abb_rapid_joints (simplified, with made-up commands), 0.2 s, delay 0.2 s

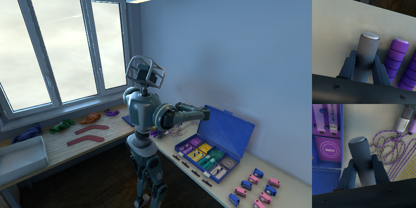R joints 81 15 -100 100 69 -75 66, 423 15 215, 17 7 -98, -38 92 0, 30. L joints 67 36 -121 106 63 -57 83, 292 155 32, -12 0 -99, -1 100 1, 30. Torso joints 500. Base. Camera -545 -894 1064, 54 72 -44, 80 -61 -1
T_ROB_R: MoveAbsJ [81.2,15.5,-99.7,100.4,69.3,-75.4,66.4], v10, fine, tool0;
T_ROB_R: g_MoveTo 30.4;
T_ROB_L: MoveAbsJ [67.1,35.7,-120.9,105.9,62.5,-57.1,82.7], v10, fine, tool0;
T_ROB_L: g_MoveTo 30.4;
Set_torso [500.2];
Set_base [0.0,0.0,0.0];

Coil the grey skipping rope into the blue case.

T_ROB_R: MoveAbsJ [81.1,15.5,-99.8,100.4,69.1,-75.3,66.4], v10, fine, tool0;
T_ROB_R: g_MoveTo 0.3;
T_ROB_L: MoveAbsJ [74.9,38.2,-117.1,107.6,87.2,-66.4,68.9], v300, fine, tool0;
T_ROB_L: g_MoveTo 0.4;
Set_torso [501.1];
Set_base [0.1,-0.1,0.0];
